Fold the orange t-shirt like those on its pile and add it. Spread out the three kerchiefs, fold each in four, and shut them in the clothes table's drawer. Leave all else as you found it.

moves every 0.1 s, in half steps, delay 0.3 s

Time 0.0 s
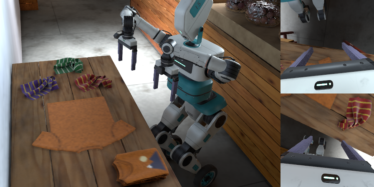C532 R492721681500600500442500582128e490667755 L543722606500600500558500418128e612667579

hold
B500500503
B502500511
B503500523
R500500498 B505500535
L502500498 B506500545
R500500498 B507500554
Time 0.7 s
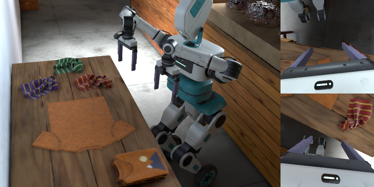C532 R492721677500600500439500579128e488667751 L545722604500600500561500421128e615667579

B508501562
R502500498 L502500500 B510501568
B510501573
B510501576
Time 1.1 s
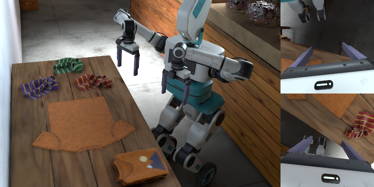C532 R495721658500600500427500569128e479667730 L559722594500600500573500431128e632667581

B510501577
B510500577
B510500575
B510501570
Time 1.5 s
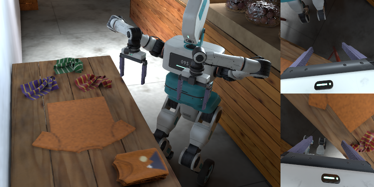C532 R504721632500600500414500550128e472667698 L582722585500600500586500450128e656668588

B509501564
B508500558
B506500549
L498500500 B505500539
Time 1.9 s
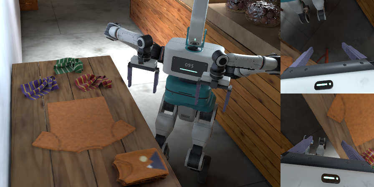C532 R516721612500600500406500533128e472667675 L601722581500600500594500467128e671668597

R498500502 B504500529
L498500500 B503500518
B502500507
L498500500 B509500500
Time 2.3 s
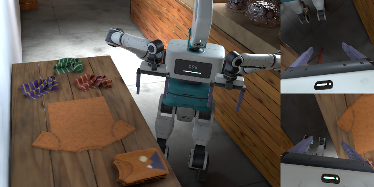C532 R528721599500600500402500518128e475667651 L617722580500600500598500482128e685668608

R498500500 B523500499
B539500500
B550500501
B556500500
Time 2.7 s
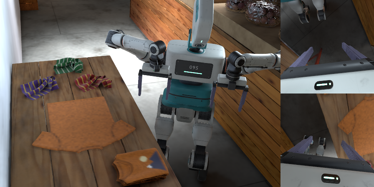C532 R528721594500600499402500517128e475667645 L617722577500600499598500483128e685667605

B556500500
B551500500
B541500500
B528500500
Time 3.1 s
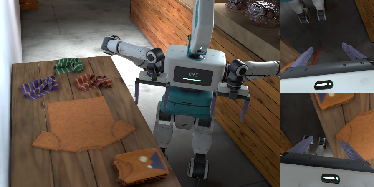C532 R524721570500600500402500517128e471667622 L613722553500600500599500483128e681667582

B513500500
B502500497
B500500489
B503500480
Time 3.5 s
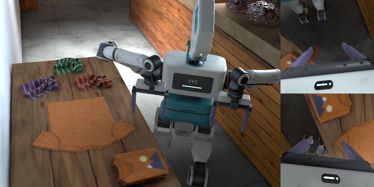C532 R521721557500600500401500517128e468667609 L610722539500600500599500483128e679667568

B506500471
B508500462
R498500502 B509500454
L498500500 B510500447
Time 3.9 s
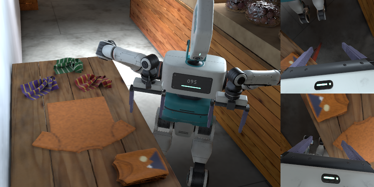C532 R516721560500600500403500523128e466667614 L604722538500600500597500477128e674667563

B512499440
L498500500 B513499434
B514499429
B514499425
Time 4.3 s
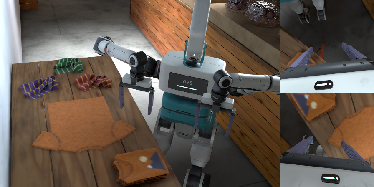C532 R502721568500600500407500538128e461667630 L585722532500600500593500462128e658667545

B515499422
B515499421
B515499420
R500500502 B515499419
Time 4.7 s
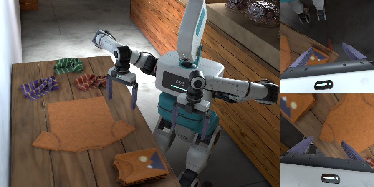C532 R485721583500600500418500558128e459667652 L557722529500600500582500442128e631667525

B515499420
B515499423
B514499426
B513499430
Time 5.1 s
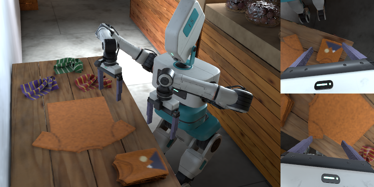C532 R470721603500600500435500576128e462667677 L527722533500600500565500424128e598667512

B512499436
B511499442
R500498498 B510499448
B508500456
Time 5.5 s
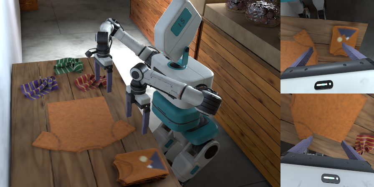C532 R461721624500600500453500588128e469667697 L502722543500600500547500412128e567667506

B507500464
B505500473
B503500482
R500500498 L502500498 B502500491
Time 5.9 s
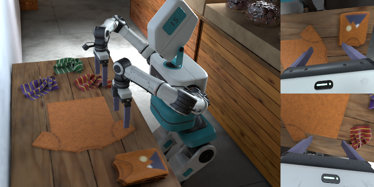C532 R458721636500600500464500593128e475667707 L489722551500600500536500407128e550667507

hold
hold
hold
R500504502500500500488 L502502504500500500488
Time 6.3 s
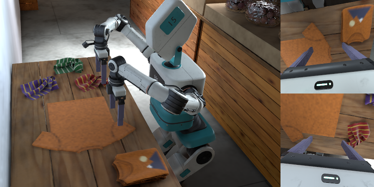C532 R458721641500600500469500595128e478667712 L484722554500600500531500405128e542667507

R500520504 L509520517
R503538510500500500476 L517536533500500500476
R503546512 L519544541
R505546512500500500481 L519544541500500500467
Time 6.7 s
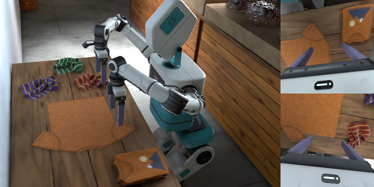C532 R458723641500600500469500595128e478668712 L485724555500600500531500405128e542668507

R503546512 L519544541
R503546512500500500488 L519544541500500500488e487500509
R503546510e501514514 L519544543e485498511
R503546512500500500488 L521544540502500500488e483500511
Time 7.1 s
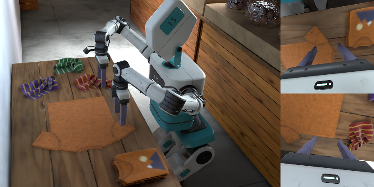C532 R459733643500600500469500595092e477673716 L489734564500600500531500405092e539669508

R503546512 L521544540
R503546512500500500488 L519544541502500500488
R503546512 L519544541
R503546512500500500488 L521544540500500500488
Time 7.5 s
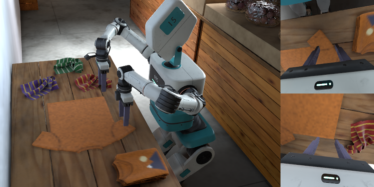C532 R459742645500600500469500595068e477675718 L493742572500600500531500405068e536669510

R503546512 L521544542
R503542510 L519540539
R502526506 L510524523
L503508508
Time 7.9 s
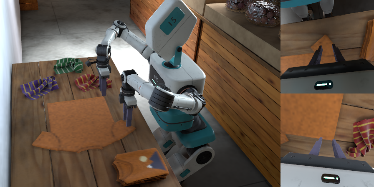C532 R460752648500600500469500595044e476680721 L498752581500600500532500405044e530670514

hold
hold
R502508500 L500508500
R502516500 L502516502
R502518500e500500498 L502518502e496502502
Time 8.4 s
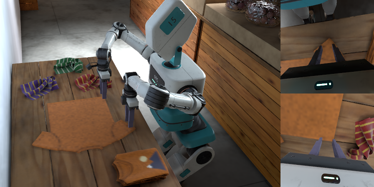C532 R460757649500600500469500595044e476683722 L499757585500600500531500405044e525670517

R502518500 L502518502e496502502
R502516498 L502518502e494504502
R502516498 L502518502e494506500
R500510500 Le496504500
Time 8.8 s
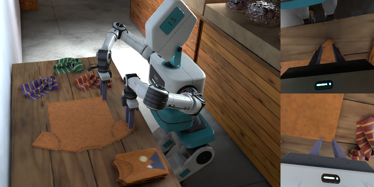C532 R460760649500600500469500595044e476683722 L500760586500600500532500405044e524671518

hold
R500500500 L500500500
hold
hold
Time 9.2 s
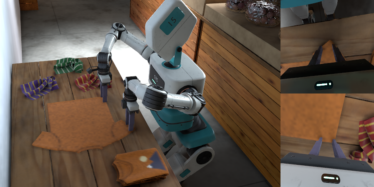C532 R461762649500600500469500595044e475684722 L500763586500600500531500405044e523672518

R500502500 L500502500
R500504500 L500504500
R500506500 L500506500
R500506500 L500506500
R500506500 L500506500
R500506500
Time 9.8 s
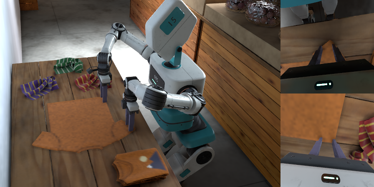C532 R461763649500600500469500595044e475684722 L500763586500600500531500405044e523672518

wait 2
R500506500500500498494 L500506500500500498495
hold
L500504500
hold
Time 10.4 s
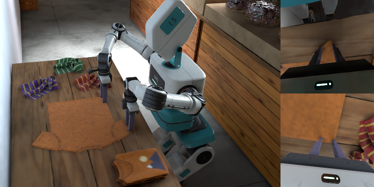C532 R461763649499600500469500595044e475684722 L500763586500600500531500405044e523673518

hold
hold
R500504500500500500495 L500504498500500500495
R502504498
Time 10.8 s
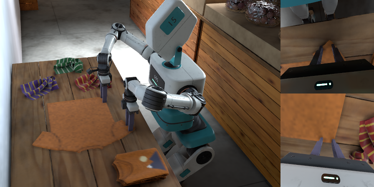C532 R461764649500600500469500595038e475684722 L500763586500600500531500405039e523673518

R502506496498500498495 L500506498500500500495
R502506496
R502506496500500498495 L500504500500500498494
R504506494
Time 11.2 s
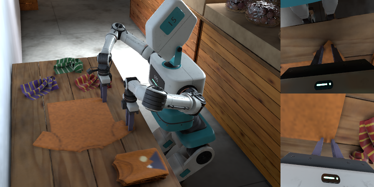C532 R461763649499600500469500595029e475684721 L500763586500600501531501405029e523673518

R504506494500500500494 L502506498500500500496
R504506494
R504506494500500498495 L502504498498500498494
R502504494
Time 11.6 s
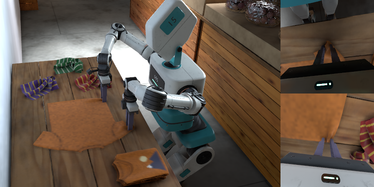C532 R461763648500600500469500595018e474684720 L500763586500600501531501405020e523673518

R502504496498500498496 L500506500500500500496
R502506496
R504506494500500498497 L500506498500500500497
L500504498
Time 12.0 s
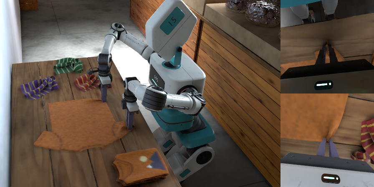C532 R461763647500600500469500595010e474684720 L500763586500600500531500405010e523673518

R502506496 L502504498500500498495
R502506494 L500506498
R504506494
R504506494
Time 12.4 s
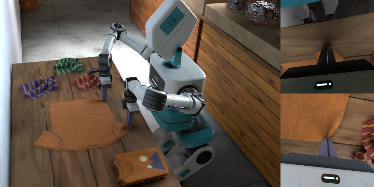C532 R462763646500600500469500595005e474684719 L500763586500600501531501405004e523673518

hold
hold
hold
hold
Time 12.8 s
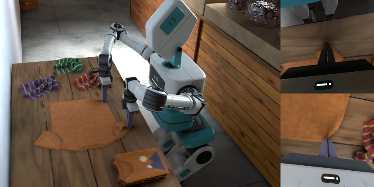C532 R462763645500600500469500595005e473684718 L500763586500600501532501405004e523673518

R500498498500498496500 L498488498
R498490498500498494500 L496470496498502498500
R496486498502500494495 L492462497
R496484498502500494500 L490462497500500498500
R494482496501498492500 L488464495
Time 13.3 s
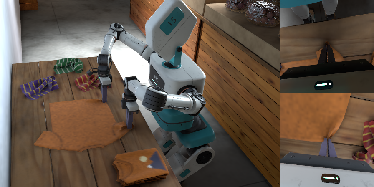C532 R462763645502600500468500595005e473684718 L500761586501600500531500405004e524672518

R492484497501500492500 L484466495500500498500
R492486499504500494500 L479468494
R490486499504500494500 L475468494500500498500
R488486497502500494500 L473470492500500498500e502490506
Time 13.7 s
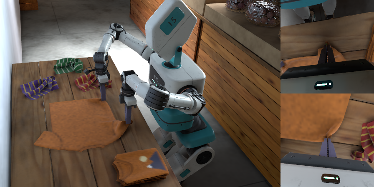C532 R461759644507600501468501595003e472683716 L497753585502600500531500405004e525671517

R488488495502500494500 L473474492500500498500
R486488497502500496500 L471476490500500498500
R486488495502500496500 L469478490
R486490495504500494500 L469480490500500498500
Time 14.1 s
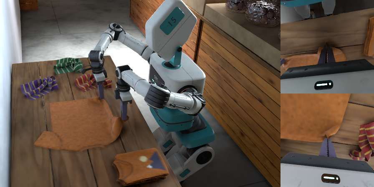C532 R458756644513599503468501595003e471682713 L491746583504600500531499405004e526669518

R484492495504500494500 L467482489
R484492497502500494500 L465486489
R486492497502500494500 L465488489500500500500
R484494495502500496500 L463488489
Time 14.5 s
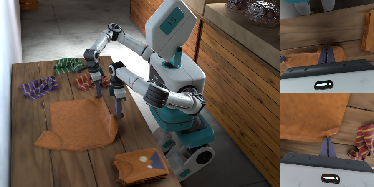C532 R455753643517598505468500595003e469682709 L484741581505600501531499405004e524669519

R483496493502500496500 L463490489502500498500
R484496495502500494500 L463494489e489500513
R484498495502500494500 L463498487
R482500495504500496500 L463498487500500500500
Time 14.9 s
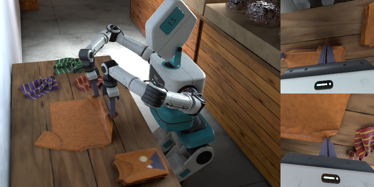C532 R452752642521598506468501595003e468682707 L477739579506600501531499405004e523670521

R482500495504500496500e494496476 L463502487
R484500495502500494500 L461504489500500498500
R484500495502500494500 L463504489
R482500495502500494500 L463506489
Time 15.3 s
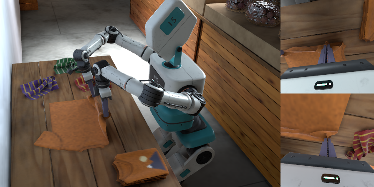C532 R447752640526596508468500595003e466682701 L468738575508600502531500405004e519672524

R484502495502500496500 L463508487500500500500
R484504495502500496500 L465514489
R484506495504500494500 L467518489500500498500
R486508495504498494500 L467520489
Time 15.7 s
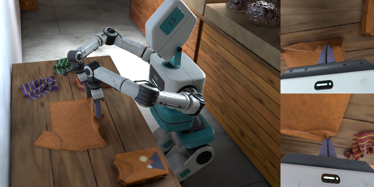C532 R444752639530595509468501595003e464683696 L460739573509600502531499405004e515675527

R486510497502500494500 L467522489
R486510497502500494500 L471524492502500500500
R488512497504500494500 L473528492
R490512497504500494500 L475530492500500498500
